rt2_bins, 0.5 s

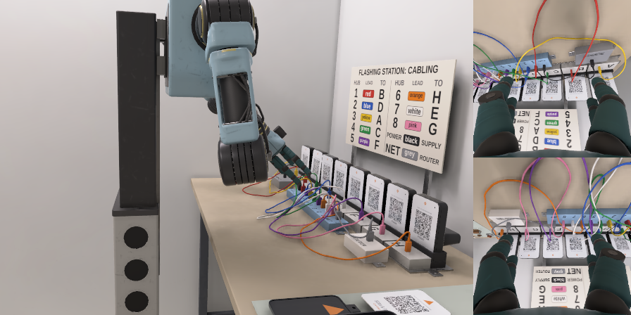R 310 -15 179, 70 0 -71, 0 100 0, 112, tips 19 -66 131, 19 66 131, -19 66 131, -19 -66 131. L 317 391 181, 67 -18 -72, 26 97 0, 112, tips 19 66 131, 19 -66 131, -19 -67 131, -19 66 131. Base. Camera -68 -1040 407, 20 96 -18, 98 -20 3

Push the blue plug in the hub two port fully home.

0 128 128 129 128 128 128 0 128 128 128 128 128 128 128 128 128 128 128 128 149 92 123 134 160 139 61 128 114 128 128 141 128 128 142 128 128 113 128 128 128 128
